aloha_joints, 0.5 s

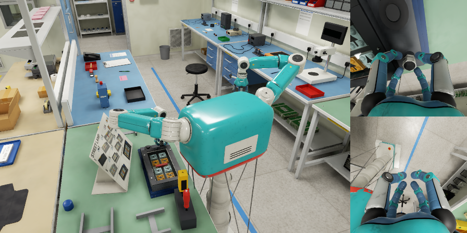R joints 116 99 -100 134 -66 85 -3, 301 -340 310, 0 0 -100, -56 -83 0, 17, tips 0 -15 123, 16 0 123, 0 15 123, -15 0 123. L joints 73 52 -86 114 -102 73 96, 382 188 75, -1 0 -100, 95 31 -1, 40, tips 0 27 123, 26 0 123, 0 -26 123, -26 0 123. Torso joints 528. Base. Camera -822 681 1071, 76 -38 -53, -46 -89 -3
[1.271, 0.914, -1.506, 1.997, -1.775, 1.276, 1.675, 0.32, 0.000, 0.027, 0.123, 0.026, 0.000, 0.123, 0.000, -0.026, 0.123, -0.026, 0.000, 0.123, 2.018, 1.727, -1.737, 2.344, -1.154, 1.478, -0.046, 0.13, 0.000, -0.015, 0.123, 0.016, 0.000, 0.123, 0.000, 0.015, 0.123, -0.015, 0.000, 0.123, 0.528, 0.000, 0.000, 0.000]

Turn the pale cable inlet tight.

[1.267, 0.914, -1.502, 1.997, -1.776, 1.278, 1.734, 0.15, 0.000, 0.016, 0.123, 0.015, 0.000, 0.123, 0.000, -0.014, 0.123, -0.014, 0.000, 0.123, 2.018, 1.727, -1.736, 2.344, -1.153, 1.479, -0.046, 0.13, 0.000, -0.015, 0.123, 0.015, 0.000, 0.123, 0.000, 0.015, 0.123, -0.015, 0.000, 0.123, 0.528, 0.000, 0.000, 0.000]
